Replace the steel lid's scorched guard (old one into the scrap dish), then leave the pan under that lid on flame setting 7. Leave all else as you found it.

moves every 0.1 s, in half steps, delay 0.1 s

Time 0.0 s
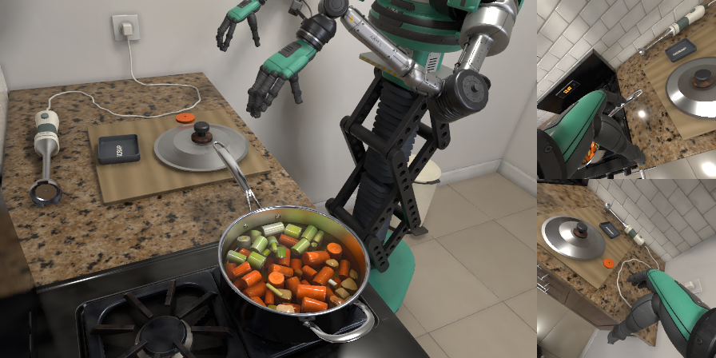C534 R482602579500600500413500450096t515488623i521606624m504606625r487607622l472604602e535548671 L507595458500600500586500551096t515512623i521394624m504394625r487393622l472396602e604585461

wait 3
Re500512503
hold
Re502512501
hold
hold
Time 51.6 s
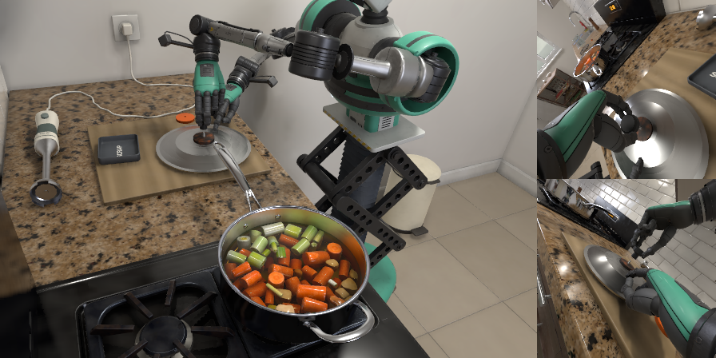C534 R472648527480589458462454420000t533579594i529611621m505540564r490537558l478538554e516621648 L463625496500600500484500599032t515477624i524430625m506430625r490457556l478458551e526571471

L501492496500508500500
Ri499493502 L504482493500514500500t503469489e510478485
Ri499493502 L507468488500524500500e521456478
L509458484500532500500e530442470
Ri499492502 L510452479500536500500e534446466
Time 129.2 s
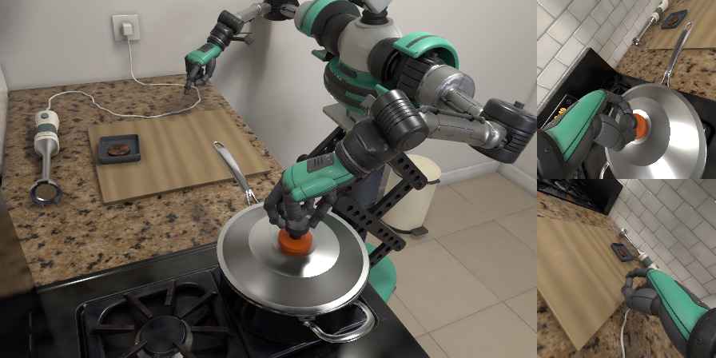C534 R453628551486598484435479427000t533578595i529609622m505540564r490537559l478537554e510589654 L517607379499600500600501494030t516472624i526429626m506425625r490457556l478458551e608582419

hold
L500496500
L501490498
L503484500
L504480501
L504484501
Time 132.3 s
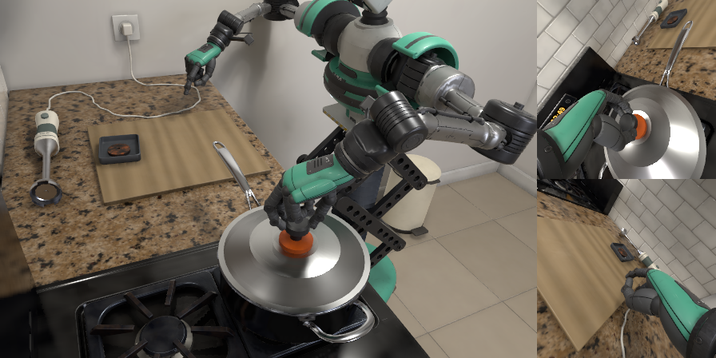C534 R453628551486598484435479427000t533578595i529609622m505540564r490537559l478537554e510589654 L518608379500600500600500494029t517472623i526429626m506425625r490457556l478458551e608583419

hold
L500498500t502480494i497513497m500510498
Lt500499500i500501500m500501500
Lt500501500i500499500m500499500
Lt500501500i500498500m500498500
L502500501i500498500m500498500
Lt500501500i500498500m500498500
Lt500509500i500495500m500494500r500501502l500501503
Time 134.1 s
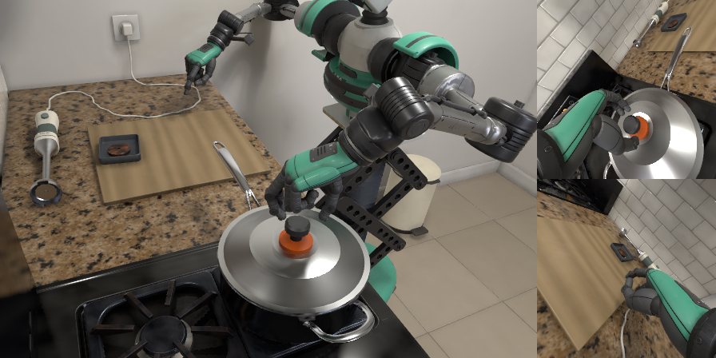C534 R453628551486598484435479427000t533578595i529609622m505540564r490537559l478537554e510589654 L518603379499600500600501494049t515485624i524421625m506420625r490459565l478460558e607582419

Ll501501501
Re501500498 Le494516498
Le490520499
hold
Le493516499
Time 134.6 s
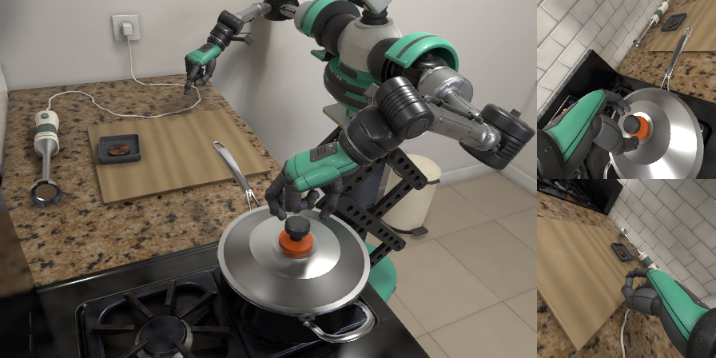C534 R453628551486598484435479427000t533578595i529609622m505540564r490537559l478537554e510589654 L518603379500600500600500494049t515485624i524421625m506421625r490460566l479461560e606585418

Le490520499
Le486524498
Le487520500
Le487522500
Le484524500
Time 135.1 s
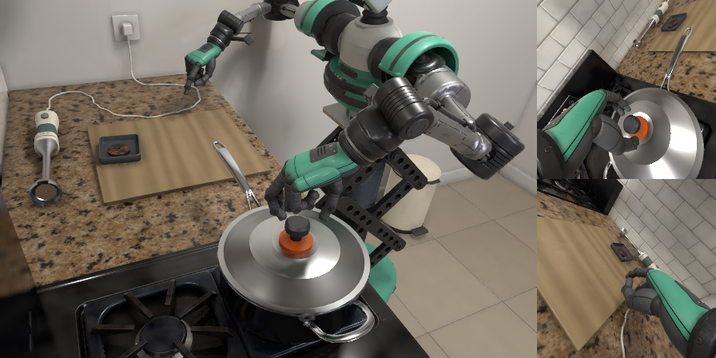C534 R453628551486598484435479427000t533578595i529609622m505540564r490537559l478537554e510588654 L518603379500600500600500494049t515485624i524421625m506421625r490460566l479461560e603591418

Le480532502
L500498500e472536502
Le466536503
L510494506497502503500t500496500i500504500m500504500e489530504
L535484524491508508500t500495500i500510500m500510500e542520506
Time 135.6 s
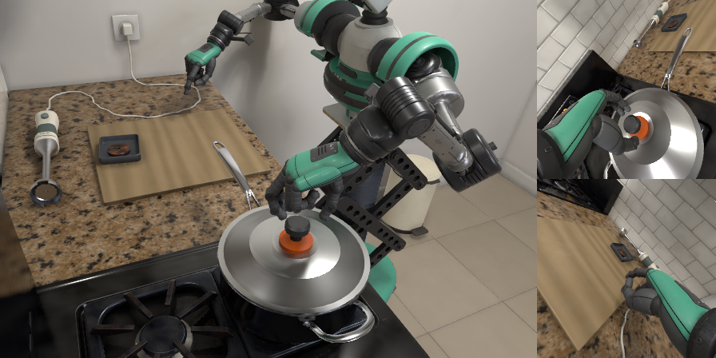C534 R453628551486598484435479427000t533578595i529609622m505540564r490537559l478537554e510589654 L518603379499600500600501493049t515485624i524421625m506421625r490460566l479461560e597599419

L554480538484512513500i500505500m500505500e572522511
L556494542484512513500t500496500i500505500m500505500e564538517
L549510538485512511500t500497500
L545520533487512510500t500497500
L555526541484514513500t500499500
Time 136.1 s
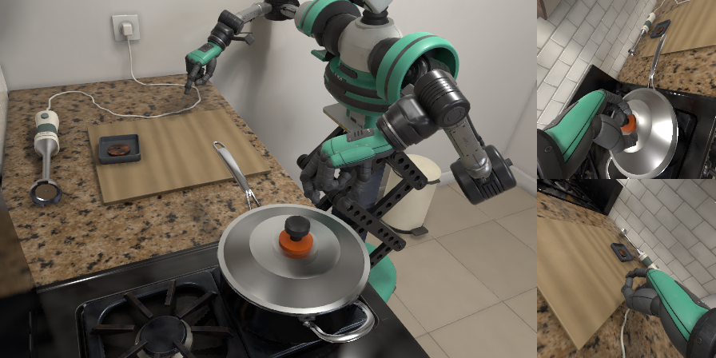C534 R453628551486598484435479427000t533578595i529609622m505540564r490537559l478537554e510589654 L530602388488598487598510483033t515479624i524430625m506430625r490460566l479461560e609609422

L571530552479516516500t501489498i499506499m500505499r500500499l500499498
L583534560477518518500t500498500i500501500m501500500r500500501l500500499e533598572
L586536559477518518500t500493499i500504499m500504499r500500499l500500499e548582582
L579538559477520518500t499503501i500497501m500498501r500500501l500500501e539576588
L570542556476520519500e538568595
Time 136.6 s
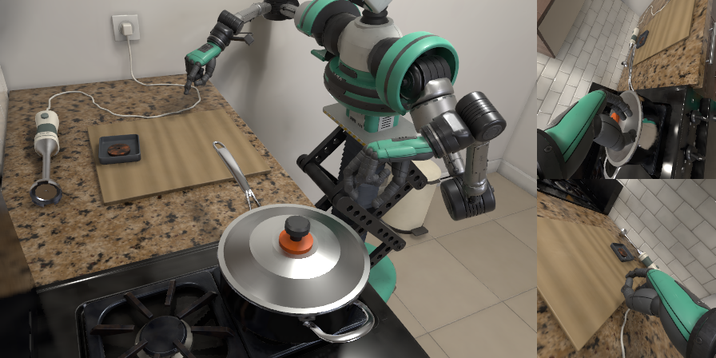C534 R453628551486598484435479427000t533578595i529609622m505540564r490537559l478537554e510588654 L550610401469590470592520466023t515472623i524434625m506433625r490460565l479461559e617634439

L557548550476520519500e543556604
L548552546476520516500m500499500e528550607
L539556541476520519500e505546606
L529560537476522519500e509536607
L515566531476522519500e523516606
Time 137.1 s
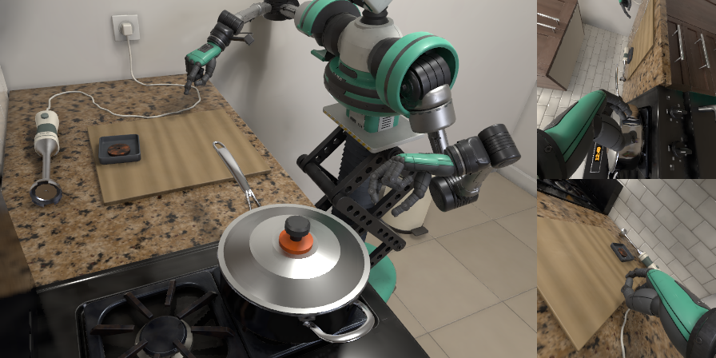C534 R453628551486598484435479427000t533578595i529609622m505540564r490537559l478537554e510589654 L563624413448575458580525445029t515475624i523431626m506431625r490460566l478461560e625650468

L507570526476520519500e518508599
L502574523478518520500e493512586
L497576519478520520500e486510572
L496576517476520519500e499498560
L496576517476520519500e506494549
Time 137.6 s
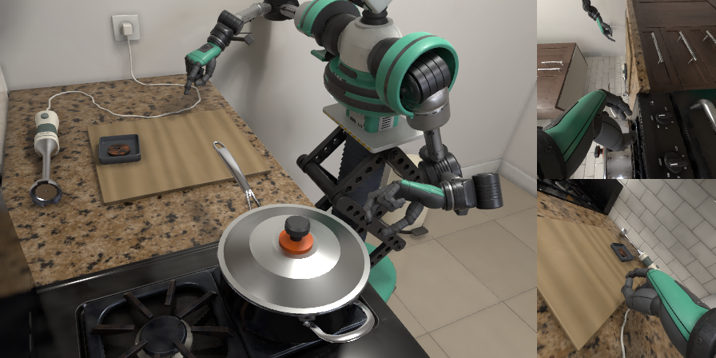C534 R453628551486598484435479427000t533578595i529609622m505540564r490537559l478537554e510589654 L564643419428553455563524426029t515475624i523431626m506431625r490460566l478461560e626654493

L499574517476518519500e516488537
L497570516476518519500e526484522
L498558514480514514500e519488511
L498540509487510510500
L499520504
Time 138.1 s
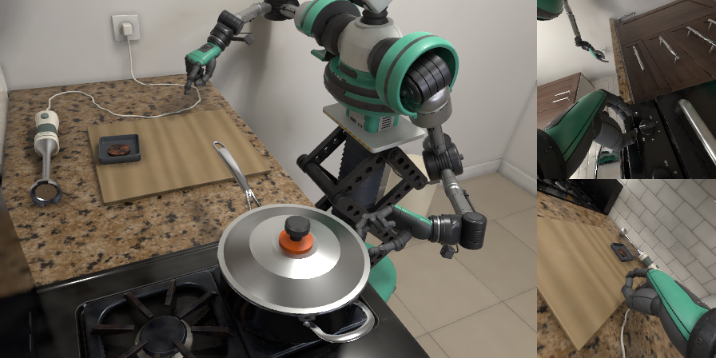C534 R453628551486598484435479427000t533578595i529609622m505540564r490537559l478537554e510589654 L563660424415532458548516414029t515475624i523431626m506431625r490460566l478461560e630651502

L499506502497502500500
L500500500
hold
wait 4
L501500498
hold
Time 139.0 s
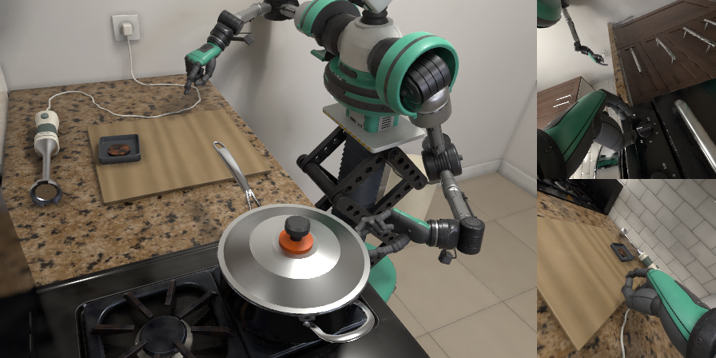C534 R453628551486598484435479427000t533578595i529609622m505540564r490537559l478537554e510589654 L563661424414530459547515413029t515475624i523431626m506431625r490460566l478461560e629651502

L500500497
hold
L500500500
L497502500
L488504495
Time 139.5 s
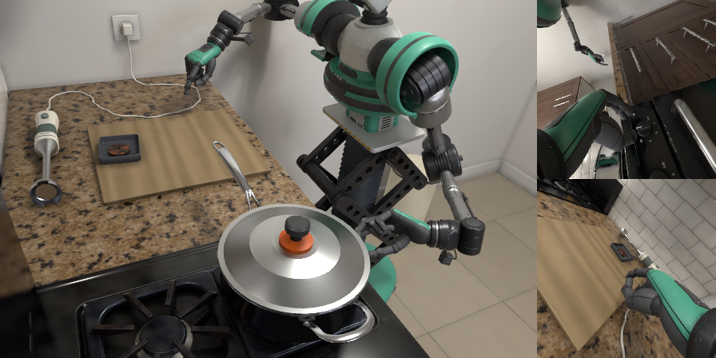C534 R453628551486598484435479427000t533578595i529609622m505540564r490537559l478537554e510589654 L563662424414530459547515413029t515475624i523431626m506431625r490460566l478461560e629651501

L475508489
L462514483
L454518480
L459516481
L469510484
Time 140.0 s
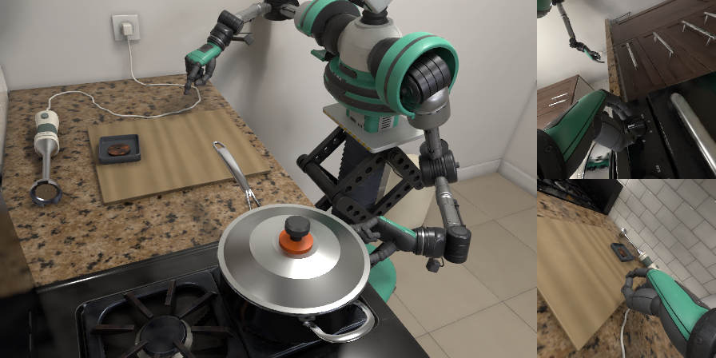C534 R453628551486598484435479427000t533578595i529609622m505540564r490537559l478537554e510589654 L554665420414530459546515413029t515475624i523431626m506431625r490460566l478461560e626654497

L475506489
L482506493
L491504495
hold
hold
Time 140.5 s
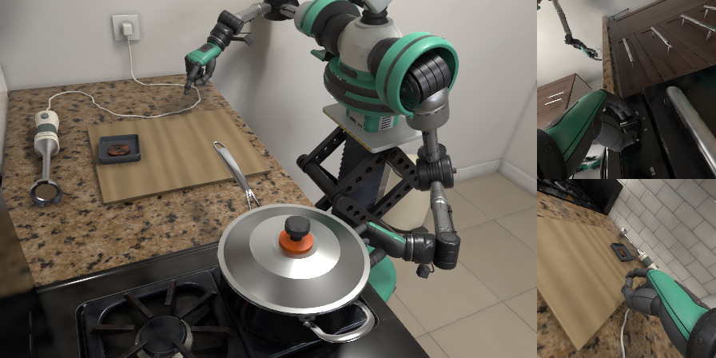C534 R453628551486598484435479427000t533578595i529609622m505540564r490537559l478537554e510589654 L549667418414530459547515413029t515475624i523431626m506431625r490460566l478461560e623655494

Lt500496500i500505500m500504500
Lt500495500i500507500m500505500
Lt500495500i500507500m500505500
Lt500496500i500507500m500505500
Lt500496500i500507500m500505500
Lt500496500i500507499m500505500
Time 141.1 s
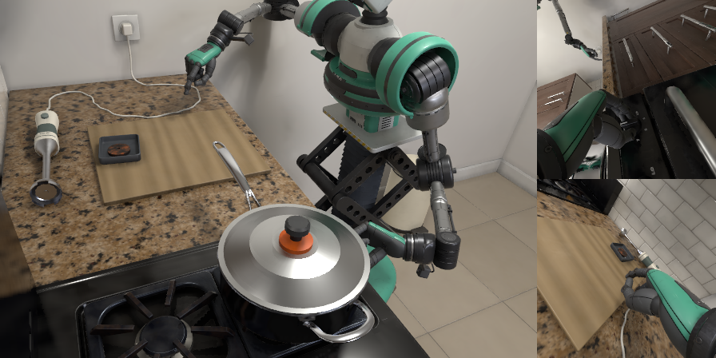C534 R453628551486598484435479427000t533578595i529609622m505540564r490537559l478537554e510589654 L549667418414530459547515413015t515469624i523440626m506437626r490460566l478461560e623655494

Lt500496500i500502499m500500499
Lt500496500m500499499
Lt500495500
Lt500495500
Lt500498499i500503499m500501500
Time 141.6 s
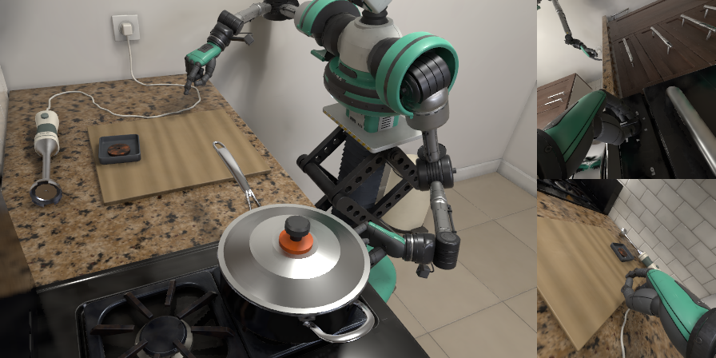C534 R453628551486598484435479427000t533578595i529609622m505540564r490537559l478537554e510589654 L549667418414530459547515413009t515463625i524441626m506437625r490460566l478461560e623655494

Lt502482493i498512496m500510496r500500498l501500498
Lt504468483i496519492m499517492r500500497
Lt506462478i495522490m499519490r500500497l501500497
Lr500500497
Lt506463478i494522489m498519490r500500497l501500497
Li491521490r500500497
Lt504462477r500500497l500500498
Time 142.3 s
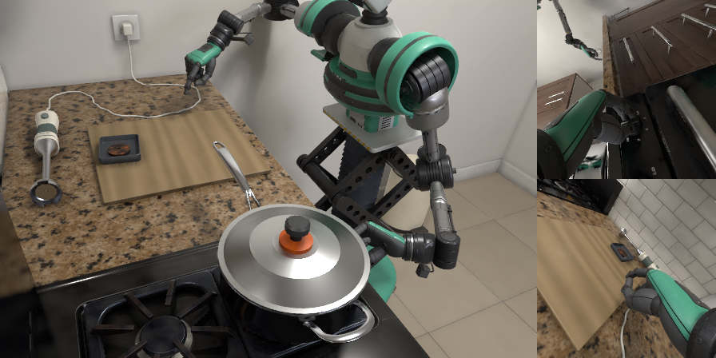C534 R453628551486598484435479427000t533578595i529609622m505540564r490537559l478537554e510588654 L549666418414530459547515413004t517461624i528444625m511440624r490460562l479461556e623655493

Lr500499497l500500498
L502502501503500500500
L502500501510500503500t506463478r500499498l500499498
L503500500519500508500
L503500500527500512500
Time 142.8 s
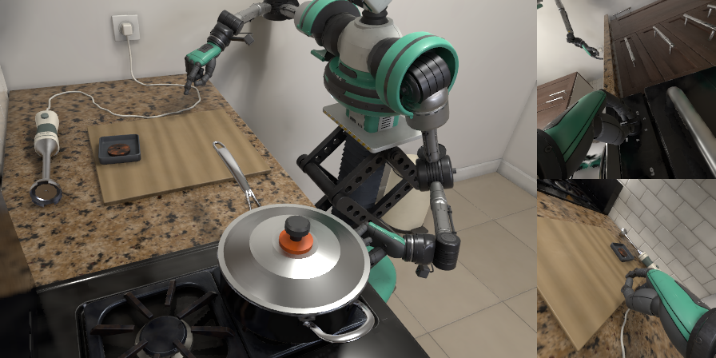C534 R453628551486598484435479427000t533578595i529609622m505540564r490537559l478537554e510589654 L549667418413530460546519413004t515461624i525443625m510440624r490459558l479460553e623655493

L501500498531500516500t508462478r499499499l500499499
L501500498534500516500
L501498498534500516500m494521489r500499499l500499499
L501498498534500516500
L501498498534500516500t512463478i495518491m494523488r500499499
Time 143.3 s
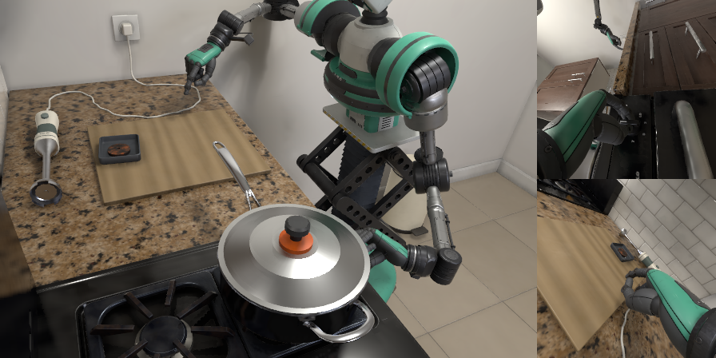C534 R453628551486598484435479427000t533578595i529609622m505540564r490537559l478537554e510589654 L549667418410529469542548423003t512460623i525445625m511438625r490458556l478459551e619657491

L501496498534500516500
L501496498533500517500t515463478m495525486
L503494497534498518500m498524487
L503494497536498517500
L503494497534500516500t516462477
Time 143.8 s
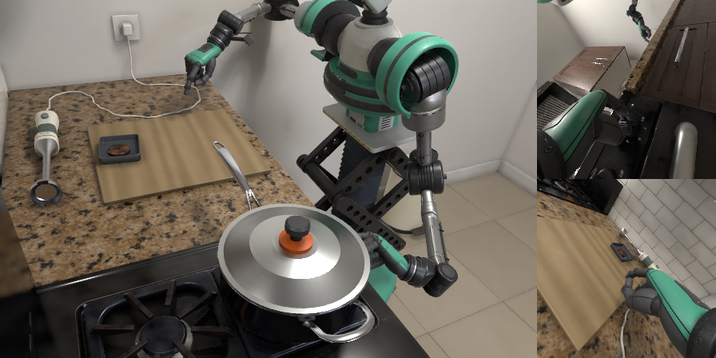C534 R453628551486598484435479427000t533578595i529609622m505540564r490537559l478537554e510588654 L549668418406525477534572440004t510461623i523445625m507437625r490457556l478458551e616658491

L503494497534500516500
L503496497536498517500
L503496497536498517500m499521488e491502508
L503496497536500517500
L503496497534500516500e495502509
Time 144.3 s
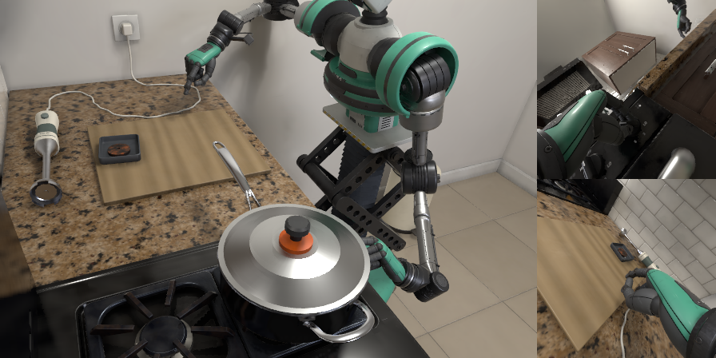C534 R453628551486598484435479427000t533578595i529609622m505540564r490537559l478537554e510588654 L549667418403517484521593470004t512462624i523445625m505439625r490457556l478458551e612659493

L503496497533498517500t514460476i497519491m502518491e508498509
L503498497536498517500e515496510
L501498498536500517500e511496512
L501498498534500516500m496519489e514496512
L501498498534500516500e515494513
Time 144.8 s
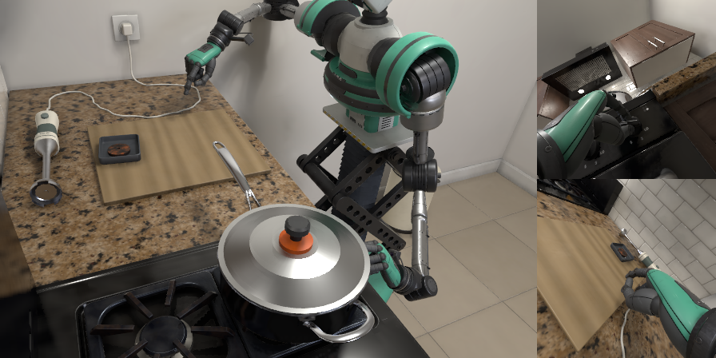C534 R453628551486598484435479427000t533578595i529609622m505540564r490537559l478537554e510589654 L549667417401507488507600501005t514463624i519445625m509441624r490457556l478458551e614658495

L501498498536498517500e518494513
L501498498536498517500m500516491e516494516
L501498498534500516500e517494514
L501498498534500516500e515494513
L501498498534500516500e513494516
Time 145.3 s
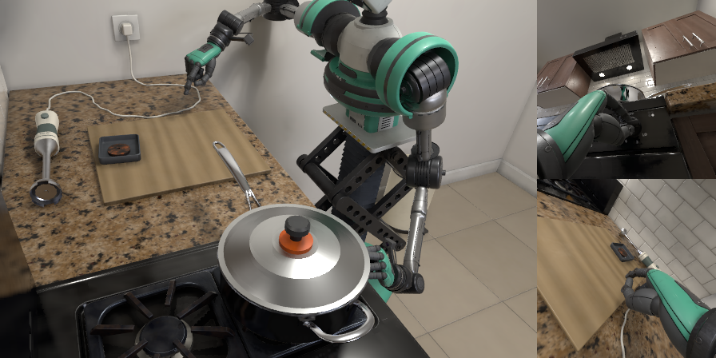C534 R453628551486598484435479427000t533578595i529609622m505540564r490537559l478537554e510589654 L549667418401497488494596529005t514464624i517445625m506442624r490457556l478458551e618657498

L501496498528498513500
L501496498521498510500
L501496498510500506500
hold
hold
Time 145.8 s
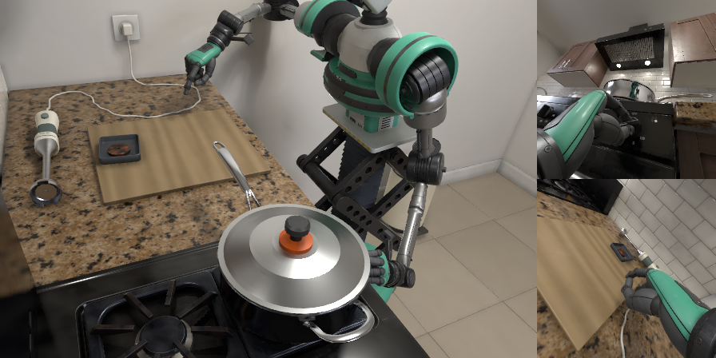C534 R453628551486598484435479427000t533578595i529609622m505540564r490537559l478537554e510589654 L549668418401490486484585551005t514464624i517445625m507442624r490457556l478458551e619656501

L501494498493498496500
L501494498485498493500t512458476i502520491m498517491
L501494498476500491500
L501494498469500487500i501519491m500515492
L501494498468500486500t511458476i499517492m503511495
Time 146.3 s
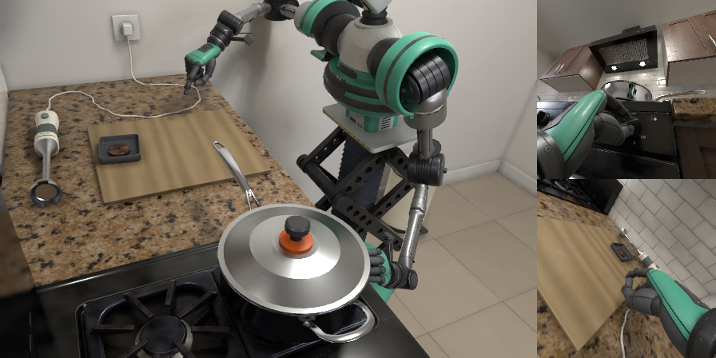C534 R453628551486598484435479427000t533578595i529609622m505540564r490537559l478537554e510589654 L549668418401493487488590543005t514464624i520445625m502443624r490457556l478458551e619656500

L502494501468500486500
L502492501473500488500t507457475i499519491m501511494
L500494500479500490500t507458475i502522489
Lt505458475i499520491
L499496507494502498500t502458475i496515493
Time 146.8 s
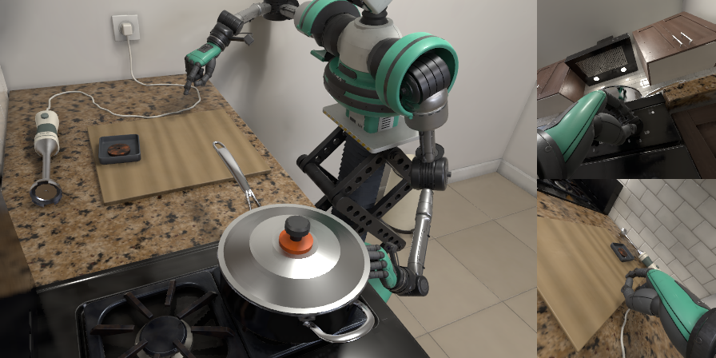C534 R453628551486598484435479427000t533578595i529609622m505540564r490537559l478537554e510589654 L549668417401501487499598519004t521464625i525444625m505446622r490457556l478458551e620656494

hold
Lt500458476i495514494m500507496
Li495516493
hold
L499494507t500457475
L499494507491500498500
L499494507485500496500t500458476
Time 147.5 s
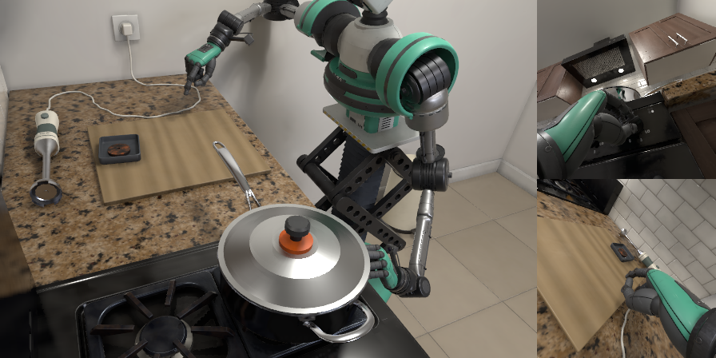C534 R453628550486598484435479427000t533578595i529609622m505540564r490537559l478537554e510589654 L549668417401502487500599517004t520464624i525444625m505446622r490457556l478458551e620656494

L499494507482502493500
L499494507484502491500
Lt498458476m500507497
L499496507496502499500
hold
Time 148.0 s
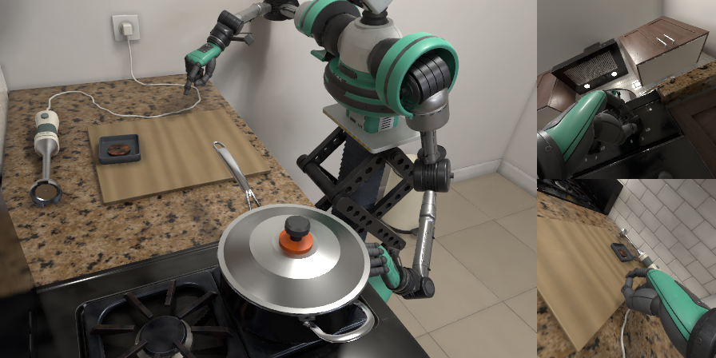C534 R453628551486598484435479427000t533578595i529609622m505540564r490537559l478537554e510589654 L549667417401505487505600506004t520464624i525444625m505446622r490457556l478458551e621656493

hold
Lt497477491i498509497m500504499
Lt499500500i500501500m500501500
Lt500501500i500499500m500499500
Li500498500m500498500
Lt501500499i500497500m500497500
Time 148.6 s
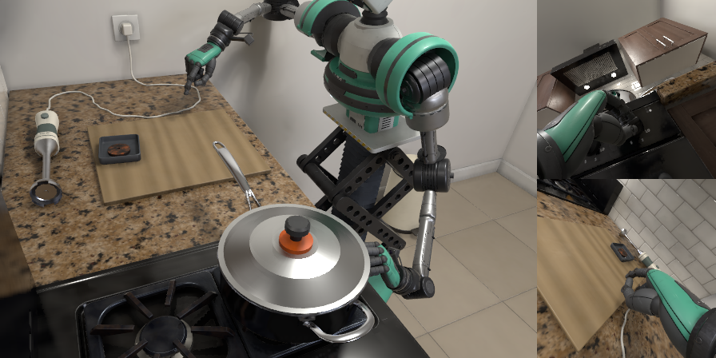C534 R453628551486598484435479427000t533578595i529609622m505540564r490537559l478537554e510589654 L549667417401505487504600505007t519467625i525443626m505446623r490457556l478458551e621656492

Lt501501499i500497500m500497500
Lt499507499i500492500m500490501r500500503l500501503
Lt497510500i499491500m500488502r500501503
Lt496507500m501491502r500502507l501502506
Lt497502500r500501504
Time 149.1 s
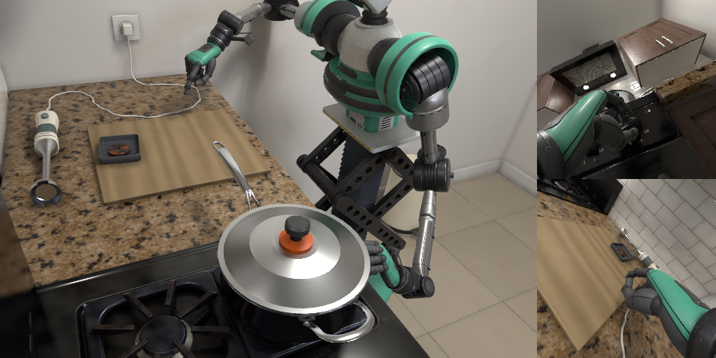C534 R453628551486598484435479427000t533578595i529609622m505540564r490537559l478537554e510589654 L549667417401505488505600505024t518474624i525434625m505435624r490458558l478459553e621656493

Lr500500504l500500503
Lr500500502l500500502
L504498501t499501500i500498500m500498500r500500502
L512498502r500500502
L521498502l501500501e516492503
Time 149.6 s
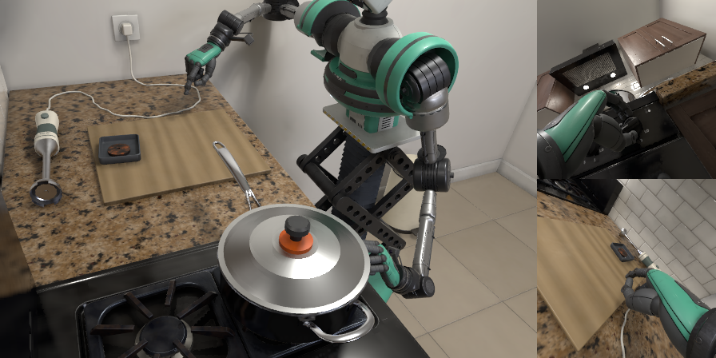C534 R453628551486598484435479427000t533578595i529609622m505540564r490537559l478537554e510589654 L549667418401505488505600505030t515476624i524431625m506431625r490459564l478461558e621656493

L529498503r500501501
L539494507494500498500r500501501
L552492510487500494500
L551488511478500489500
L535486508472500487500
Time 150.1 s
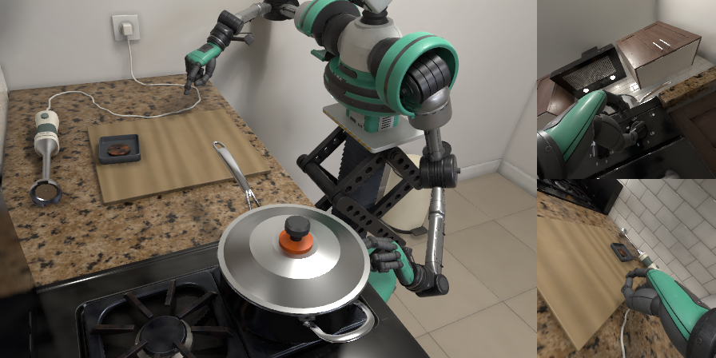C534 R453628551486598484435479427000t533578595i529609622m505540564r490537559l478537554e510589654 L557666419401506487506600502032t515477624i524429626m506429625r490460566l479461559e626654494

L522484508469500487500e527486496
L519486508468500486500
L518486510468500486500
L516484509468500486500
L519486508468500486500
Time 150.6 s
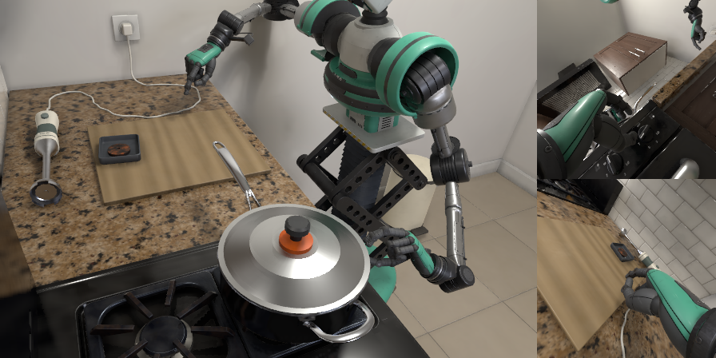C534 R453628551486598484435479427000t533578595i529609622m505540564r490537559l478537554e510589654 L566662421403516483520594472032t515477624i524429626m506429625r490460566l479461559e633650495

L519486508469500487500
L516486509470500486500e523484504
L516486509470500486500e523482504
L515490507475502489500e517486504
L512492505482502493500
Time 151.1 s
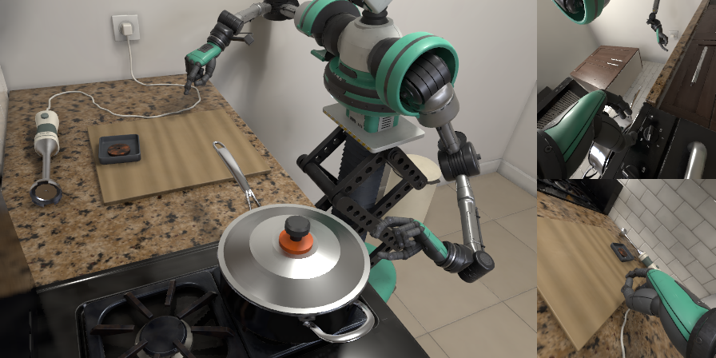C534 R453628551486598484435479427000t533578595i529609622m505540564r490537559l478537554e510588654 L570659423405523478532578446032t515477624i524429626m506429625r490460566l479461559e639646496

R500500500 L506496502491500495500
hold
hold
hold
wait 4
Re498510499 L500498500e500500500
